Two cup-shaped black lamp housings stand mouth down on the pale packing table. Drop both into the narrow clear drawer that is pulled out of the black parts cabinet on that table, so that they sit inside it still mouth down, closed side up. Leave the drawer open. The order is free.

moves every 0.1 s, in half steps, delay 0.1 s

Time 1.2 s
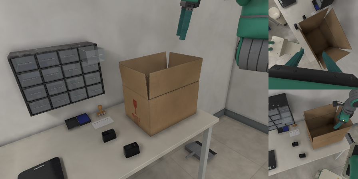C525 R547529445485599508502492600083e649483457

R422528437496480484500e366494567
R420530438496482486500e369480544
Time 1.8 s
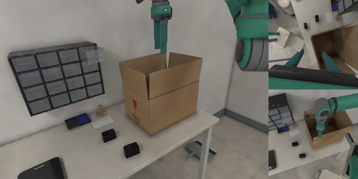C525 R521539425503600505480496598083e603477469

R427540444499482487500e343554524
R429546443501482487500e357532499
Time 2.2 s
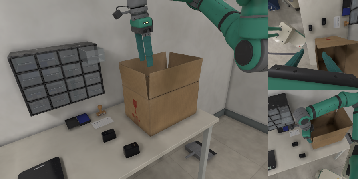C525 R505550412514599506467498594083e570485470

R449560461502484490500
R460558467501488491500
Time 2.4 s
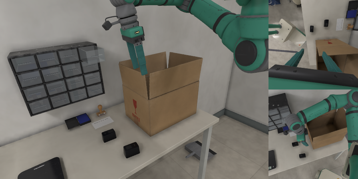C525 R499556408518598509461499592083e558488467

R474544479500494496500
R488518492
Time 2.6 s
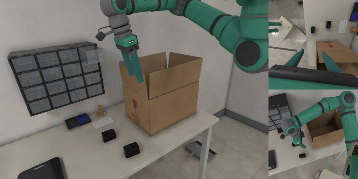C525 R496562405520597509458500591083e552490465

R498502501
hold
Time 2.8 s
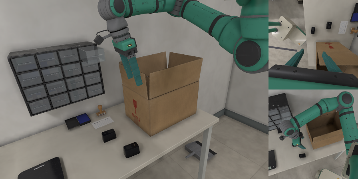C525 R496562405520598509459500591083e552490465

R500500500
R497502499
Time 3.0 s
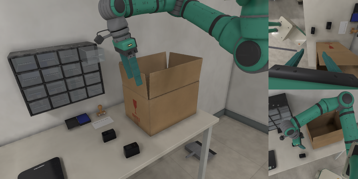C525 R496562405520598509459500591083e552490465

R494514496
R485534489497500499500e481510495
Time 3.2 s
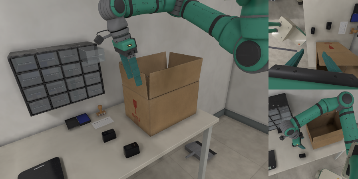C525 R495563404519598509459500591083e551491465

R473560483497502499500e468516490
R467582477497502499500e457522485
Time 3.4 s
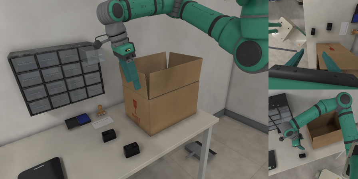C525 R492570402520598508459501591083e547493464

R464602472e449526482
R463618470498502501500e445530477
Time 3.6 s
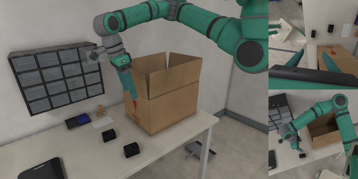C525 R488581399521597507460502591083e541496462

R469628472e442534475
R475632476e443534472
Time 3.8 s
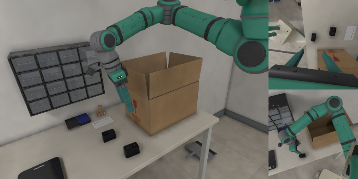C525 R484599396522597507460502592083e535500459

R482630477501498502500e446532469
R489622483502496504500e450530469
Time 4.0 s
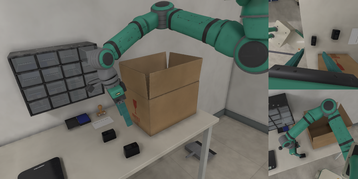C525 R483610394522597507460502592083e528504455

R495606489502496504500e460526471
R500586496501496502500e468520476
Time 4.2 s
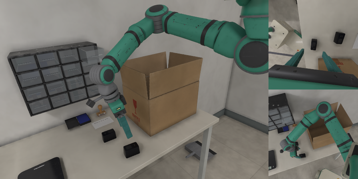C525 R482622392521597508459501591083e523507451

R501562497501498502500e477514481
R502536499501498502500e486508488
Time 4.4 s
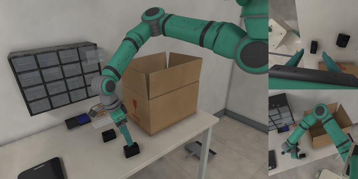C525 R482630392521597509458501591083e520509449

R502514499501498502500e496502495
hold
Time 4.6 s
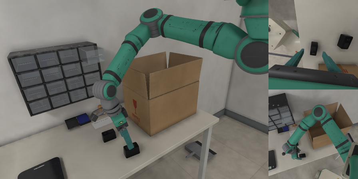C525 R482632392521597510457500590083e519509448

hold
hold
Re495482489
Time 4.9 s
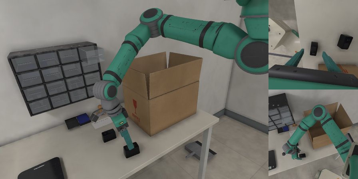C525 R482632392520597510457500590083e519509448

Re489462474
Re486452467
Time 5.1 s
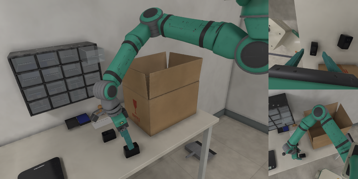C525 R482632392520597510457500590083e518505446

Re487454464
hold
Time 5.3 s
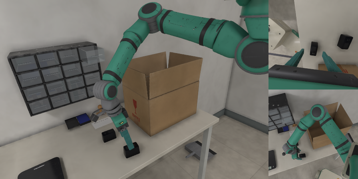C525 R483632392520597510457500590083e516500442

Re496488491
hold
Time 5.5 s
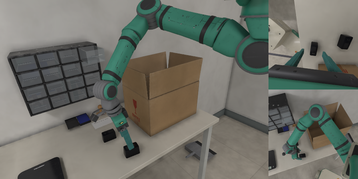C525 R483632392520597509457500590083e516499441

hold
hold
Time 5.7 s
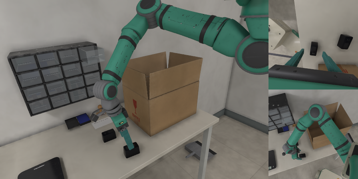C525 R482632392520597510457500590083e516498441

R510524509e506536524
R520548516e513572547
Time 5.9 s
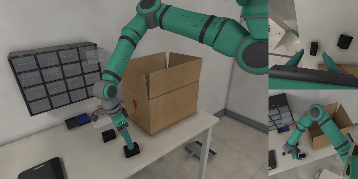C525 R483632392520597510457500590083e517501443

R517558515e511580543
R511556506e501560519
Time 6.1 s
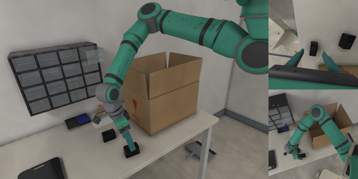C525 R485638394521597509457500590083e518510448

R506548504e495538504
R503534503e493526499
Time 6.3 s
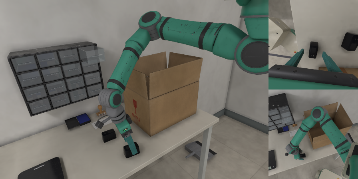C525 R486646395521597509457500590083e517515448

R503518501
hold
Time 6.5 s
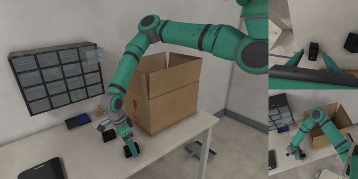C525 R486648395521597509457500590083e517517448

R500500500
hold
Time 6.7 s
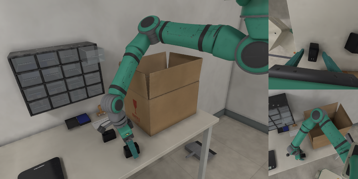C525 R486648395520597509457500590083e517517448

R500500500500498500460
R500500500500498500460
R500500500500500500460
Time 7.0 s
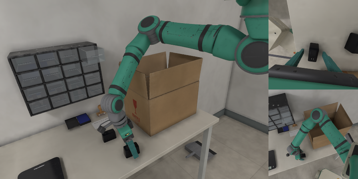C525 R486648395520597510456500590066e517517448

R500500500500500500460
R500500500500500500460
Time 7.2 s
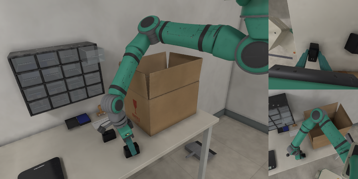C525 R486648395520597510456500590040e517517448

R501500502500500500490
R501494502500500500490
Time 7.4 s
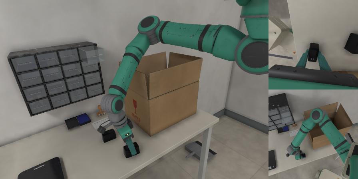C525 R486648395520597510456500590039e517517448

R500472500500500500490
R499446498500502500500
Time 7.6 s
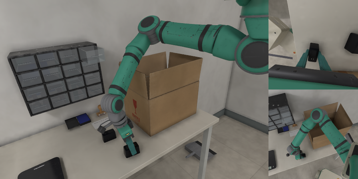C525 R486647395520597510456500590039e518515448

R500422496500510500500e527462517
R502410495500520500500e535470527
